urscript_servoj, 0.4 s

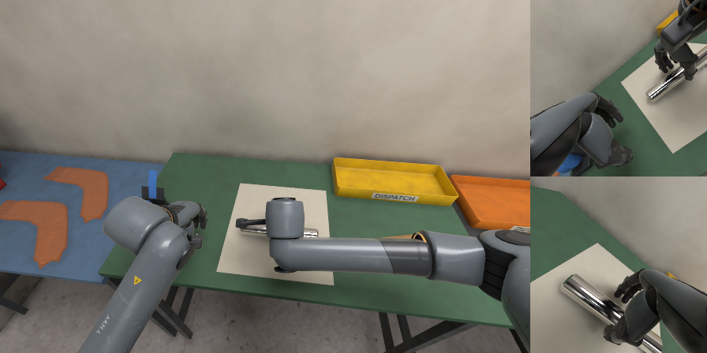R joints 55 38 -82 114 21 -82 96, 504 11 41, -1 0 -100, 100 -2 -1, 51, tips 17 13 124, 27 80 125, 6 81 125, -16 81 121. L joints -12 21 -19 142 2 -89 24, 425 210 98, -1 0 -100, -100 3 1, 46, tips 17 -16 123, 26 -78 125, 6 -78 125, -15 -78 121. Torso joints 719. Base. Camera 132 8 607, 71 7 -70, 10 -100 0
servoj([0.9568, 0.6711, -1.4393, 1.9952, 0.3654, -1.4337, 1.6687]) # right
rq_move(118) # right
set_thumb([0.017, 0.013, 0.124]) # right
set_index([0.027, 0.080, 0.125]) # right
set_middle([0.006, 0.081, 0.125]) # right
set_ring([-0.016, 0.081, 0.121]) # right
servoj([-0.2069, 0.3736, -0.3264, 2.4809, 0.0436, -1.5598, 0.4249]) # left
rq_move(132) # left
set_thumb([0.017, -0.016, 0.123]) # left
set_index([0.026, -0.078, 0.125]) # left
set_middle([0.006, -0.078, 0.125]) # left
set_ring([-0.015, -0.078, 0.121]) # left
set_torso([0.719])
set_base([0.000, 0.000, 0.0000])

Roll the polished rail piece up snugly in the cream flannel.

servoj([0.9188, 0.8210, -1.4045, 2.2108, 0.3683, -1.5001, 1.6693]) # right
rq_move(124) # right
set_thumb([0.017, 0.014, 0.124]) # right
set_index([0.027, 0.079, 0.125]) # right
set_middle([0.006, 0.080, 0.125]) # right
set_ring([-0.016, 0.079, 0.121]) # right
servoj([-0.1796, 0.3427, -0.4696, 2.4443, -0.0794, -1.5619, 0.4992]) # left
rq_move(133) # left
set_thumb([0.017, -0.015, 0.123]) # left
set_index([0.026, -0.078, 0.124]) # left
set_ring([-0.016, -0.078, 0.121]) # left
set_base([0.000, 0.000, -0.0002])
